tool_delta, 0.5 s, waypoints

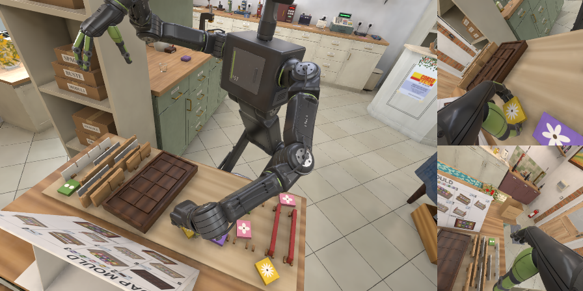R -287 227 593, 0 100 0, -74 0 -67, 96, tips 15 -12 123, 21 106 124, 4 106 125, -13 107 122, -28 104 102. L -27 620 343, -1 100 0, 61 1 -79, 52, tips 15 -12 124, 24 -79 125, 6 -79 125, -10 -41 65, -21 -39 58. Base. Camera 647, 6 64 77, 99 -10 0

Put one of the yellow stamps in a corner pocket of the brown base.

R500500500 L505466466500500491485t501488499i500507500m500507499r500500494l501499496 B500500500
